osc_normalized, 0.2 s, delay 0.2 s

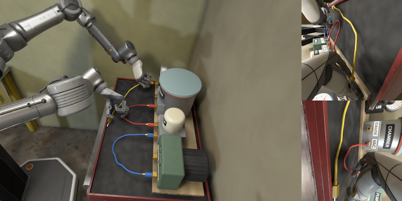R 591 43 32, 5 -78 -62, 99 13 -8, 16, tips 16 28 122, 18 73 123, 7 47 80, -11 44 71. L 783 284 43, 81 -3 -59, 19 96 20, 2, tips 18 -38 122, 19 -64 123, 7 -49 67, -11 -47 60. Base. Camera 602 -545 759, 16 68 -71, 99 -13 10

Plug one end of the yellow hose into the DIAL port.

[0.002, -0.001, -0.001, 0.000, 0.000, 0.000, 0.68, 0.000, 0.000, 0.000, 0.000, 0.000, 0.000, 0.000, 0.000, 0.000, 0.000, 0.000, 0.000, 0.038, -0.004, 0.000, 0.000, 0.000, 0.000, 1.00, 0.000, 0.000, 0.000, 0.000, 0.000, 0.000, 0.000, 0.000, 0.000, 0.000, 0.000, 0.000, 0.000, 0.000, 0.000]
